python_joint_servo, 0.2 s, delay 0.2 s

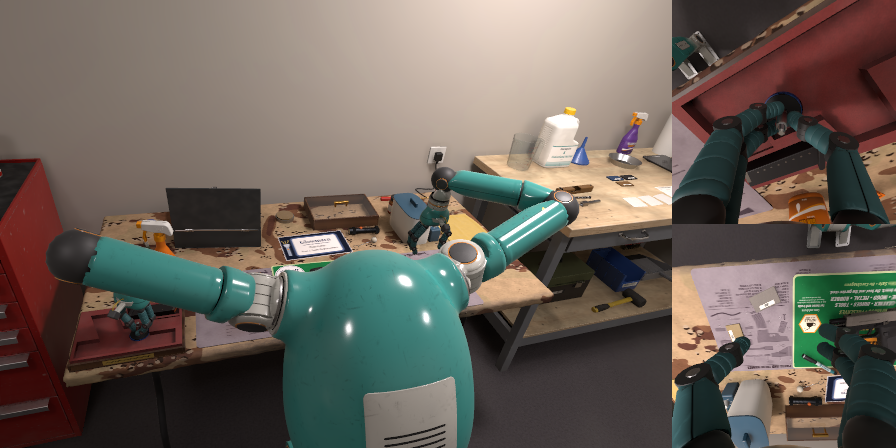R joints 124 107 -89 132 107 -86 -40, 371 -326 191, 0 0 -100, 0 100 0, 76, tips 0 -47 146, 12 46 147, -12 46 147. L joints 56 121 -66 115 -74 50 71, 336 524 45, 0 1 -100, 49 87 1, 3, tips 0 12 145, 12 -8 146, -12 -8 147. Torso joints 385. Base. Camera -560 313 943, 79 -28 -54, -28 -96 9
right.servo_j([2.165, 1.863, -1.546, 2.297, 1.862, -1.499, -0.690])
right.gripper.move(0.076)
right.move_thumb(0.000, -0.047, 0.146)
right.move_index(0.012, 0.046, 0.147)
right.move_middle(-0.012, 0.046, 0.147)
left.servo_j([0.977, 2.120, -1.150, 2.001, -1.299, 0.865, 1.246])
left.gripper.move(0.003)
left.move_thumb(0.000, 0.012, 0.145)
left.move_index(0.012, -0.008, 0.146)
left.move_middle(-0.012, -0.008, 0.147)
torso.move(0.385)
base.move(0.000, 0.000, 0.000)

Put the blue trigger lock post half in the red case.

right.move_thumb(0.000, -0.047, 0.145)
right.move_index(0.012, 0.045, 0.147)
left.servo_j([0.972, 2.113, -1.151, 2.000, -1.308, 0.858, 1.253])
left.gripper.move(0.000)
left.move_thumb(0.000, 0.009, 0.144)
left.move_index(0.012, -0.006, 0.145)
left.move_middle(-0.012, -0.005, 0.146)
